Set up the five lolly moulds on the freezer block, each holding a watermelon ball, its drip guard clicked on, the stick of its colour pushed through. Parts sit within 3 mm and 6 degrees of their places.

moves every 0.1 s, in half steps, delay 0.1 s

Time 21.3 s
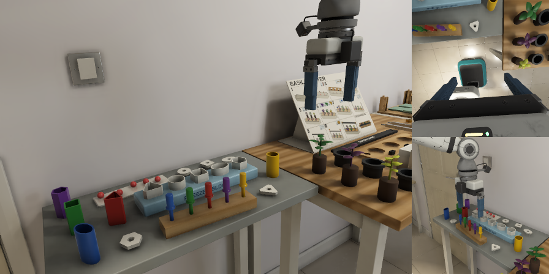C517 R564529396500600500586500551110e572448305

hold
B503500501
B511500504
B522500508
B533500514
B541501520
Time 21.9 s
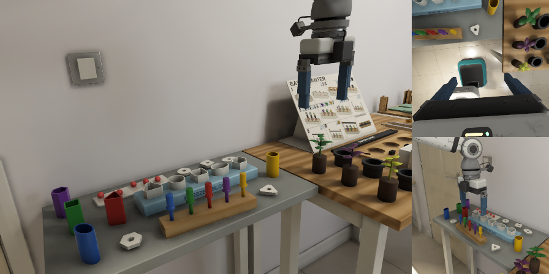C517 R561529400500600501586500551110e569448309

B546501524
B549501525
B549502525
R498500500 B545502525
B538502522
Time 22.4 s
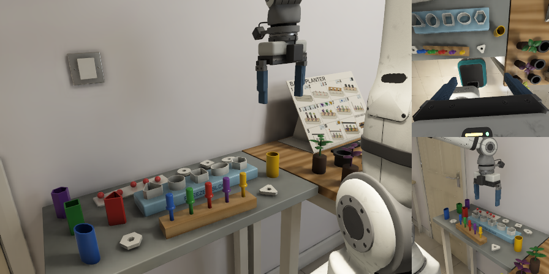C517 R542529420500600500583500556110e557448328

B528502516
B517503509
hold
hold
hold
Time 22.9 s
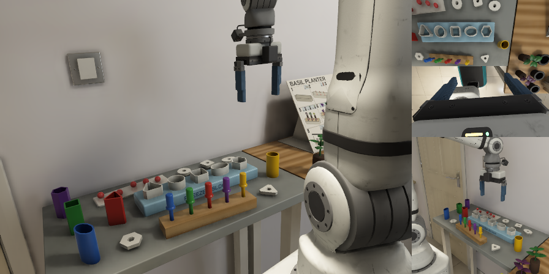C517 R533529427500600500581500559110e550448338

hold
R506514513500500500460 B500500500
R515530526500500500460
R524550547500500500460
R529564559500498500460
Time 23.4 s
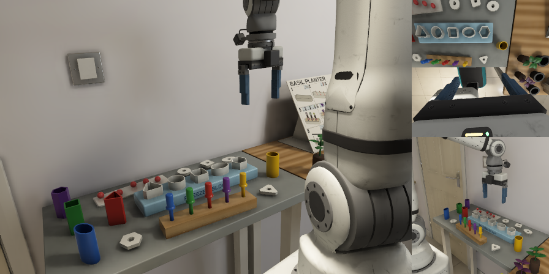C517 R535533431500600500581500559093e549448341

R534570564500498500465
R534572566
R534572564
R532576561500498500500
R529578559
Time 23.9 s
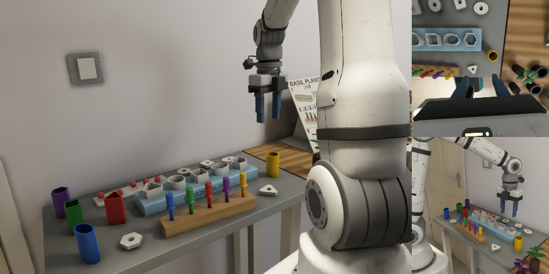C517 R543551447500600500580500560054e548452361

R527582553502498500500
R521576542
R515568526
R508550515
R505532505500498500500
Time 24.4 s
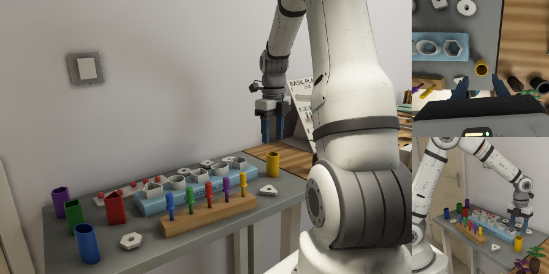C517 R548570458500600500580500561054e550459379

R502512502
R500504500
hold
hold
hold
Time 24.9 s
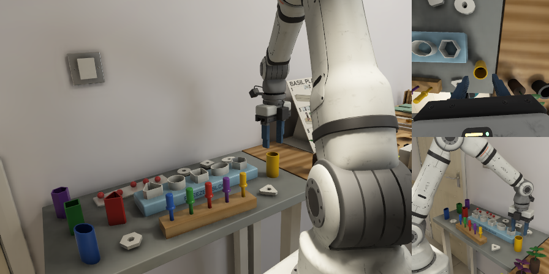C517 R548573458500600500579500561054e550460382

R500514500
R498526502
R498536502
R498534502
R500534500
R500532502
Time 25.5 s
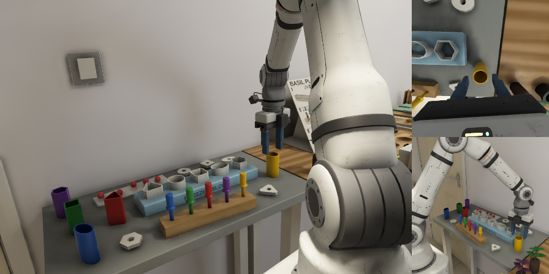C517 R548579458500600500579500561054e550462386

R500530500
R500526500
R500518500
R500510500500500500479
R500506500
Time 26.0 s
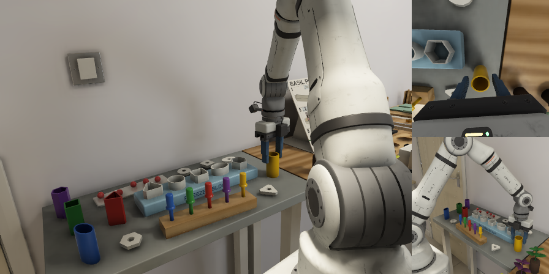C517 R548586459500600500579500561054e550465390

hold
hold
hold
hold
hold
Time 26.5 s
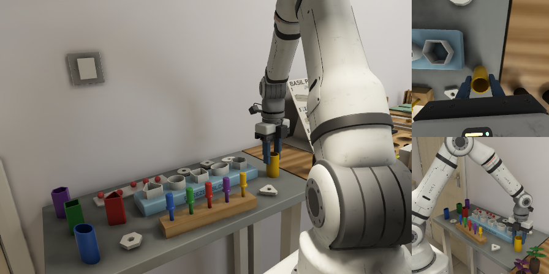C517 R548587459500600500579500561039e550465390

R500500500500500500493
R500500500500500500504
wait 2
R500480498
R494458497
R477436491502502500500
R456428483
R430430474500504498500
R412440469498504500500
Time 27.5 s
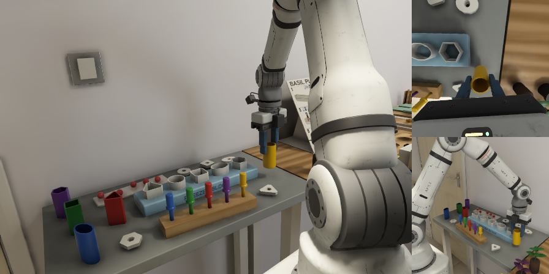C517 R544576457500600501580500561039e548460383

R401452464498504500500
R397460462500504500500
R392468461500504500500
R390474461500506502500
R390478461
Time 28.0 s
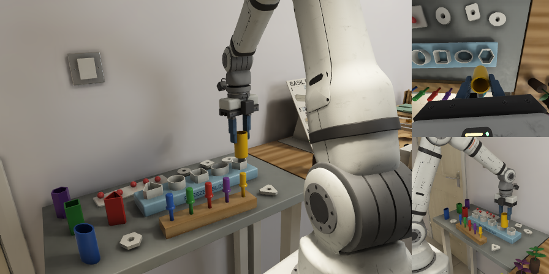C517 R519564448501600501582499558039e540456371

R390480461498504502500
R390486461498504500500
R390496461498504500500
R392508461500504502500
R399518464500504502500
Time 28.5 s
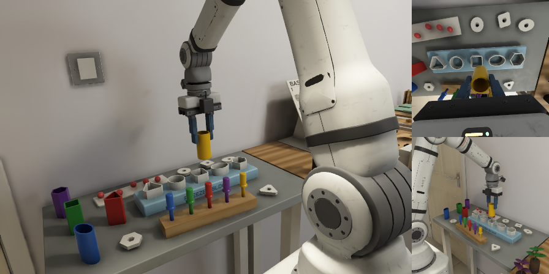C517 R492560437501600500584499554039e532455367

R424528473
R452532484
R477530491500502502500
R489526495
R494522499
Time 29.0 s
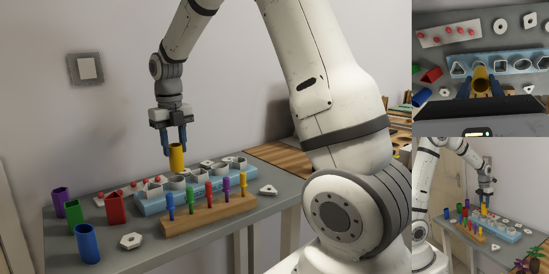C517 R475566431500600500585500552039e524458369

R498516498
R500510500
hold
hold
hold
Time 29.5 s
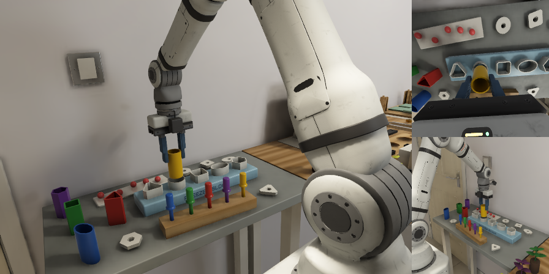C517 R474570431500600500585500552039e522459370

hold
R500506498
R500512498
R500518500500500502500
R500520500
R500524500
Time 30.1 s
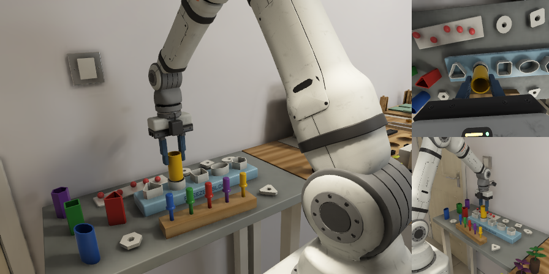C517 R474572431500600500585500552039e522460371

R500524500
R500522500
R502518500
R500512500
R500506500
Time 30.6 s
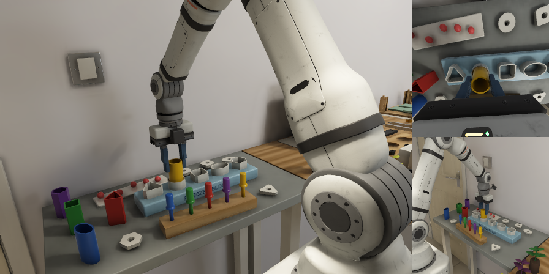C517 R474577431499600500585501552039e520461373

R500504500
hold
hold
R500500500
hold
hold
hold
R500500500500500500511
R500502500
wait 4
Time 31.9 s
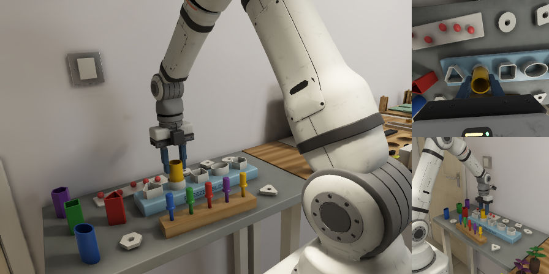C517 R474578431499600500585501552039e520461374

hold
hold
hold
hold
R500476500
R500452500
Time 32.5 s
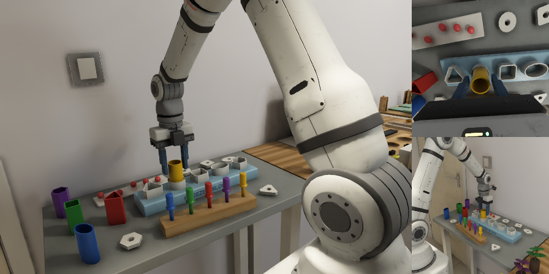C517 R474578431499600500585501552050e520461374

R498438498
R491442495
R474450485
R454460473
R428470458
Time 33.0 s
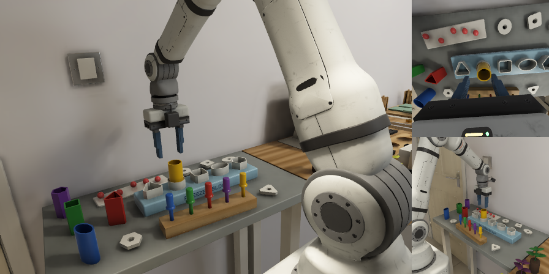C517 R471564429499600500585501552050e523458368

R409478449
R400488442
R398496440
R398504440
R398508440500500500500
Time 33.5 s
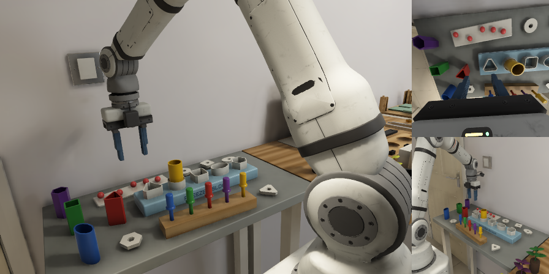C517 R447560415499600501585500552050e515459364

R400514440
R400522442
R407536445
R415548450
R439554465
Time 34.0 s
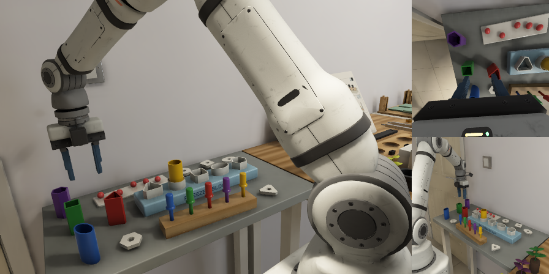C517 R423566400500600501585500552050e500466362

R463550480
R485540492
R494528497
R500516498
hold
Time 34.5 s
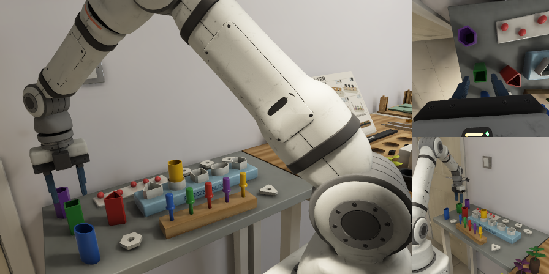C517 R416577396500600500585500552050e491473363

hold
hold
hold
R500508500500502500500
R500518498
R500528498500502500500
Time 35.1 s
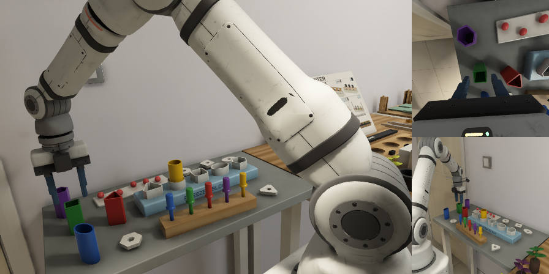C517 R416578396499600500586500551050e490473363

R500532498
R500530500
R500526500
R500518500
R500510500
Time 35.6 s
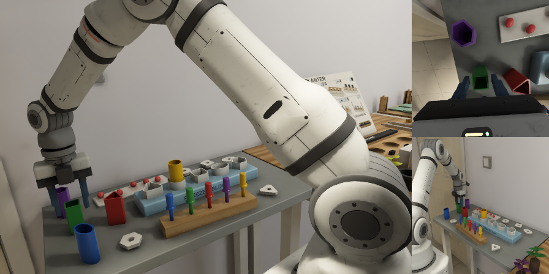C517 R416585396500600500586500551050e488476364

hold
hold
R502500500500500500477
hold
R500502500
hold
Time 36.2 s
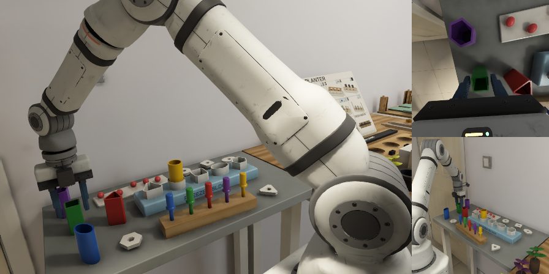C517 R416586396499600500586500551042e487476364

hold
hold
R500500500500500500493
R500500500500500500504
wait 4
R502478500
R504454501
R517424510
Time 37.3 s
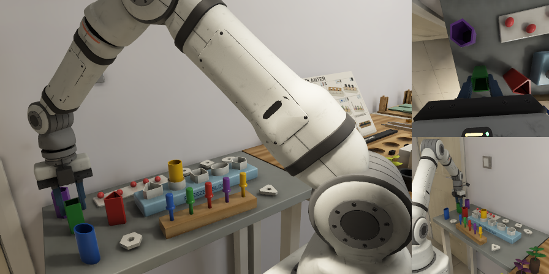C517 R416584396500600500586500551034e488476364

R533410520
R552410532
R569420540
R580438549
R587448552
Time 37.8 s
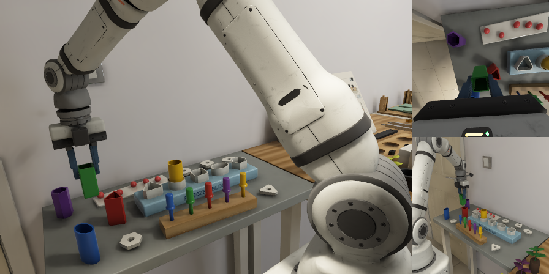C517 R428563403499600500586501551034e500466362

R591460553
R595466555
R595474555
R596478557
R596482557500498498500
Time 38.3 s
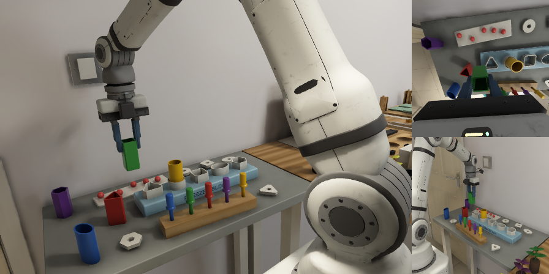C517 R451554417499600500586501551034e516458363

R598486557
R598494557
R598502557
R595518555
R589532552500500500500
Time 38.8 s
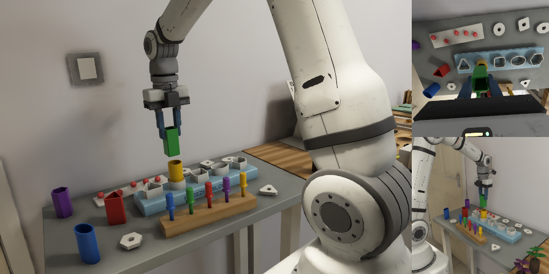C517 R475553432499600500586501552034e527456364

R570546542
R548554530
R526554517
R515548508
R506534501
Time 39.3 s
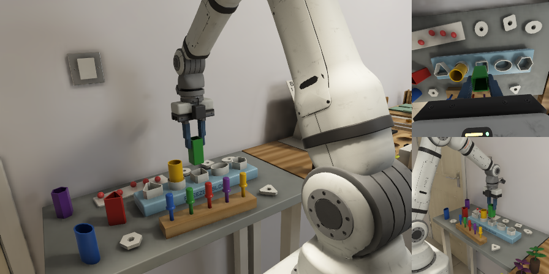C517 R489565440499600500586501552034e530457371

R502520500
R500508500
hold
hold
R500500500
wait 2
R500506500
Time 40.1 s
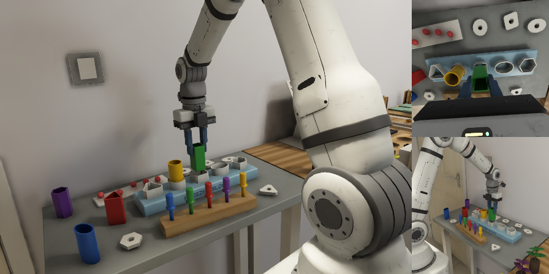C517 R490569440499600500586500552034e529459373

R502514500502500500500
R502522500
R500522500
R500522500
R500522500
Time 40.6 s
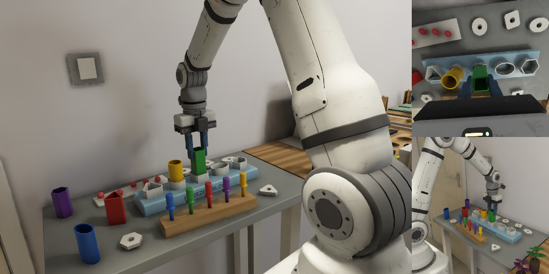C517 R490573440500600501586500552034e528459375

R500520500
R500518500
R500512500
R500506500
hold
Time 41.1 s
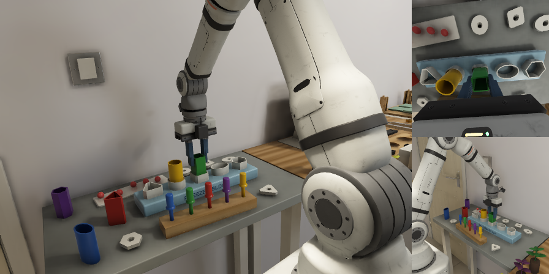C517 R490578440500600501586500552034e527461377

hold
R500502500500500500511
hold
hold
R500500500
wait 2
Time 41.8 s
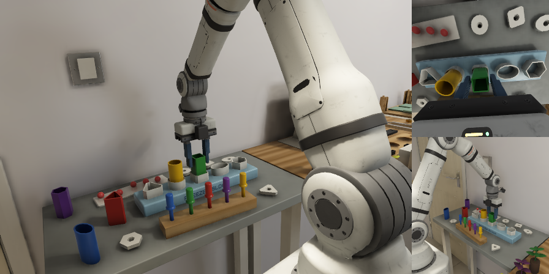C517 R490578440500600501586500552045e526461377

hold
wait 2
R502478498
R500454498
R498440498500498500500
R493442495500498500508
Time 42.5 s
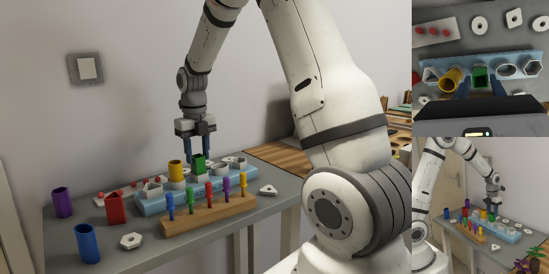C517 R490573440500600501586500552045e528459375

R480450486500498500500
R462458472500498500500
R436470455500494500500
R419480443498492500500
R409488435498492500500
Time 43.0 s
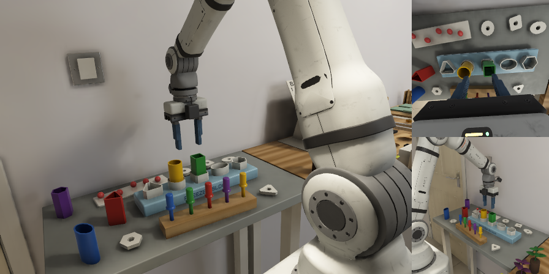C517 R482562435500600501584500554053e528456368

R407494433500492500500
R407502433500492500500
R407508435500492500500
R409514435498492500500
R409522435498492500500
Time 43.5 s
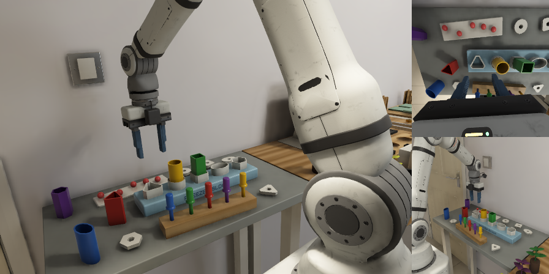C517 R459561418500600501580499560053e520457363

R414536440498492500500
R425550447500494502500
R447554462500496502500
R469550476500496502500
R487540490
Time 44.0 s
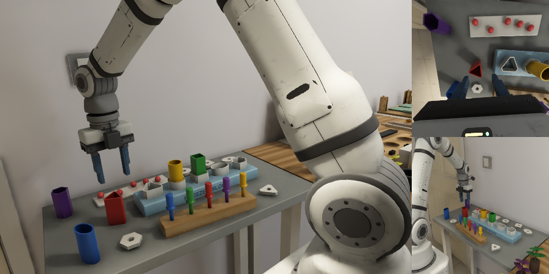C517 R440570404500600501576499564053e507462362

R496528497498498500500
R500514500
hold
hold
R500500500
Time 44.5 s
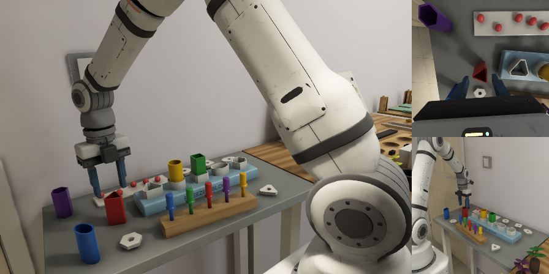C517 R438577402500600500575500566053e503465363

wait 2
R500510498
R498522498
R498530498
R500532500
R500528500500500502500
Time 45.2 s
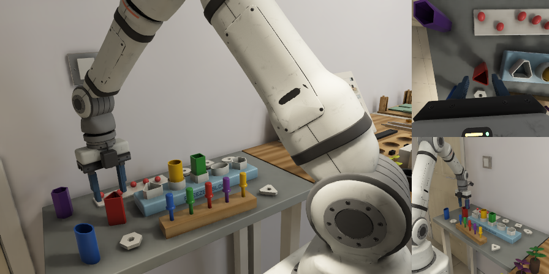C517 R437580402500600500575500566053e502466364

R500526500
R500518500
R502512500500500500479
hold
R500502500
